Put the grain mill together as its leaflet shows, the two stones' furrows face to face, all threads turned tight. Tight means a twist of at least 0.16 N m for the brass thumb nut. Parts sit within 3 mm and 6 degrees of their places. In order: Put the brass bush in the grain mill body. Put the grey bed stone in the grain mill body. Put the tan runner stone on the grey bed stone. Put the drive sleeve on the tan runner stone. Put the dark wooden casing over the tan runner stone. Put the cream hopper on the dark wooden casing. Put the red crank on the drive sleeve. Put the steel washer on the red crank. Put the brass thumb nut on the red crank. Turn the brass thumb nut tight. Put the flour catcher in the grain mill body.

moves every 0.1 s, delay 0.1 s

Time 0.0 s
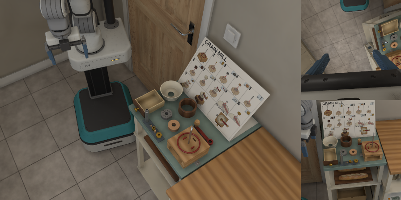C555 R428696438500600499596500529110e419642530

hold
B503500500
B512500500
B523500500
B532500500
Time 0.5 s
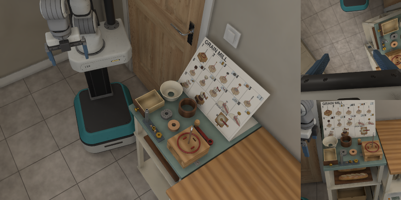C555 R429696434500600499596500529110e421642525

B538500499
B541500499
B541500499
B536500499
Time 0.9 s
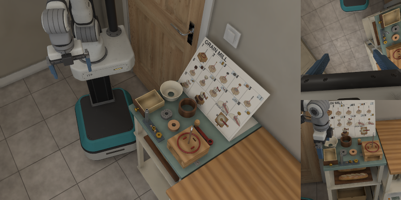C555 R434696417500600499596500529110e426642509

B528500499
B518500499
hold
hold
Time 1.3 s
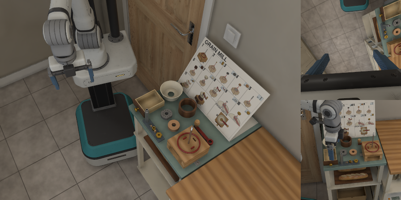C555 R436697409500600500596500529110e428642502

hold
hold
hold
hold
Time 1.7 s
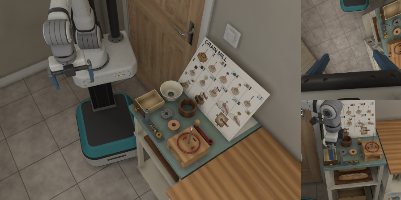C555 R436696409500600499596500529110e428642501

R503504501501500500460 B500500500
R508510502502499501460
R516520503503498501460
R522529505504497501460
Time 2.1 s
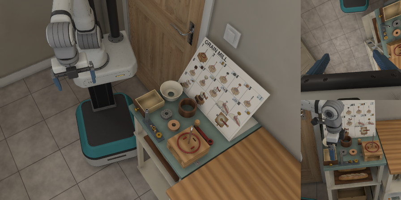C555 R440701410499600502595500531099e429642500

R527536507505497502460
R531540507507496502460
R533542507507496502460
R532542507506496502460
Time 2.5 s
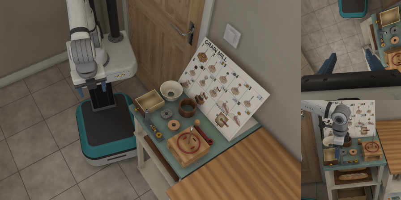C555 R453718413496599511593500536063e433644494

R532542508506496502465
R532542508507496502500
R532542507507497503500
R532541507506497503500
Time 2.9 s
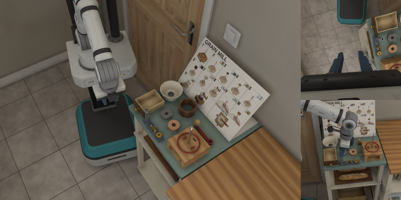C555 R466736416490597521591500541028e440647485

R532541508506496502500
R531542507506496502500
R531542507506496503500
R532542507506496503500
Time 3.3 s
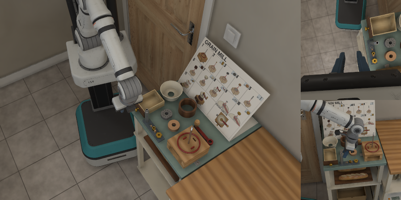C555 R480754419484595529589500546028e451654474

R532541507506496503500
R532542507506497503500
R532542507506497503500
R531541508506496503500
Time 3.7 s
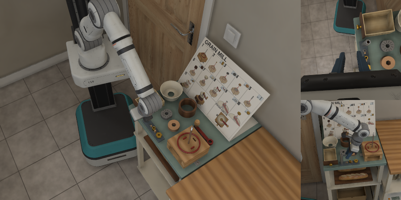C555 R494772422478590536586501551028e464666463

R528537507505496502500
R524533506504497502500
R517523504503498502500
R511514503502499501500
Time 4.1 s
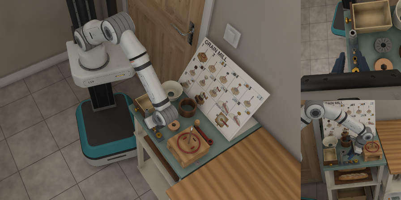C555 R504786425472587541583501555028e475678457

R505506501
hold
hold
hold
R500505499
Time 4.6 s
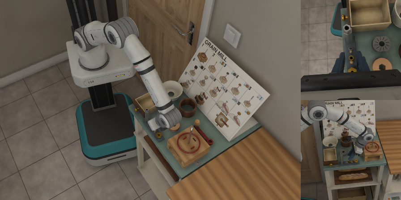C555 R506788425472587542583500555028e477680457

R500512498
R500518498
R500520499
R500518500
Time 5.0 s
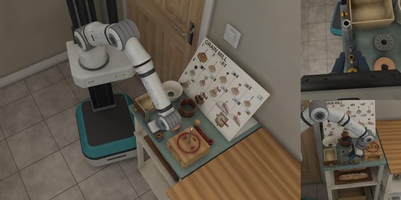C555 R506794424472587542583500555028e478684454

R500514501
R500508501
hold
hold
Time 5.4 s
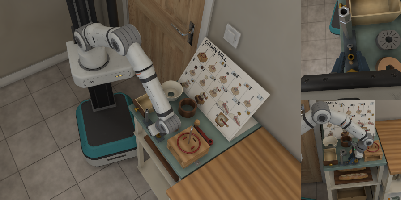C555 R506799424472587542583500555028e479686453

hold
R500499500500500500472
hold
hold
hold
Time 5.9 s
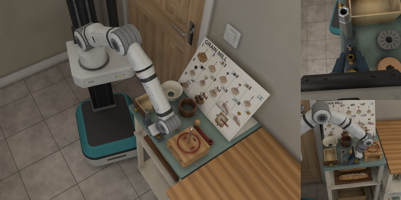C555 R506799424472587542583500555018e479686453

hold
hold
R500497500
R500490500
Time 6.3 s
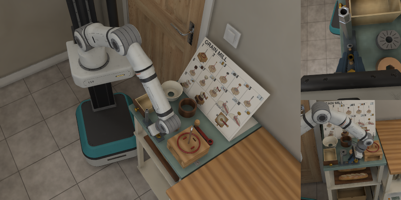C555 R506798424472587542583500555015e479686453

R501478499500498500500
R502464498500496500500
R507456496500488500500
R513455492500477500500
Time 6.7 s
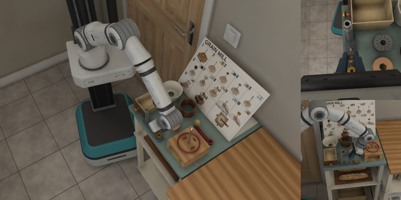C555 R507785423469587539578500562015e477679458

R518461488500469500500
R520470486500465501500
R521477486501464501500
R522480486500463500500
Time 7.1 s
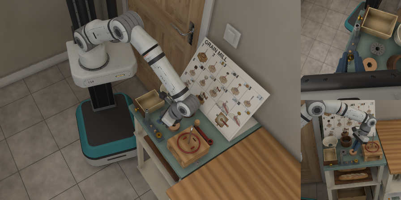C555 R516771418454586520539500592015e483679464

R522480485500463500500
R522478486500463500500
R522479486500463500500
R523479485500463500500
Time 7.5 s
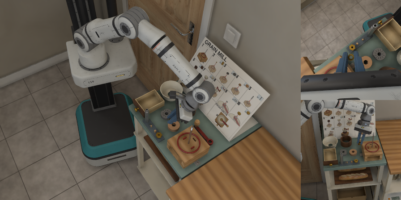C555 R525762412450586493485499599015e487677470

R523479485500463499500
R523479485500463499500
R523479486500463500500
R523478486500463500500
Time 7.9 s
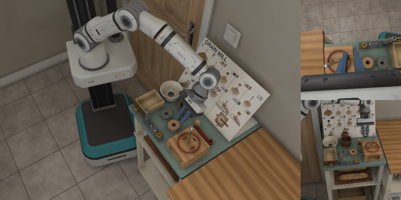C555 R535753405462587468435499576015e486673475

R523480487500464499500
R521481488500466499500
R517484490500473499500
R511489493500482500500
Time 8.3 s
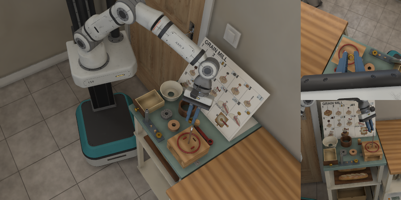C555 R544745400482587454407500537015e483668478

R506495496500490500500
R502498499
hold
hold
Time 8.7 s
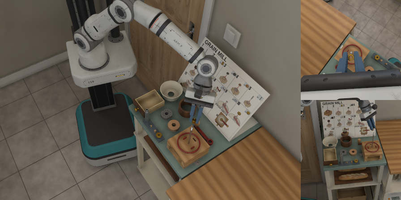C555 R546743399486587452404500528015e482667479

hold
R499502497
R498504494
R497505492
R497505492
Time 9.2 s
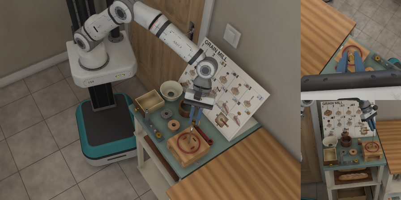C555 R545745397486587453404500528015e482668478

R498506495
R499507499
R500508501
R500508501
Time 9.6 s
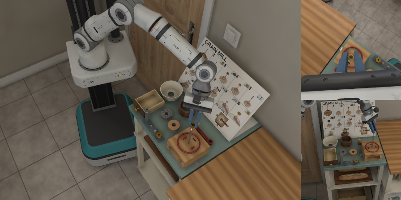C555 R544748396486587453404500528015e482669477

R500505500
hold
hold
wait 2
R500506500
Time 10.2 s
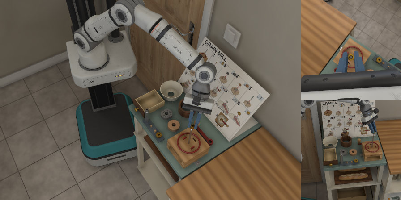C555 R545749396486587453404500528015e483669476

R499514500
R499525500
R500533500
R500539501
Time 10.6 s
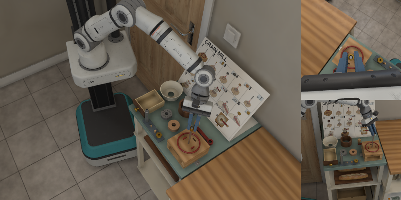C555 R544757396486587452404500528015e485672475

R500541501
R500540501
R499537501
R499529501
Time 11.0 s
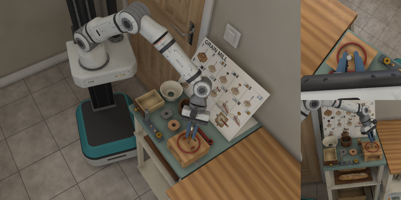C555 R545774396485587452404499528015e489678471

R499520501
R499513501500500500500
R499509501
R499505501
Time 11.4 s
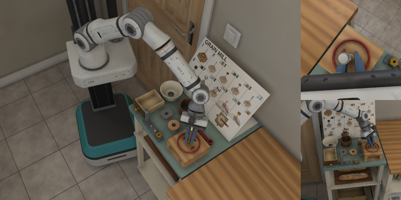C555 R545783396486587452404500528015e491681470

hold
hold
R500500500500500500500
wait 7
R500500500500500500540
R500501500500500500540
R500501501501500500540
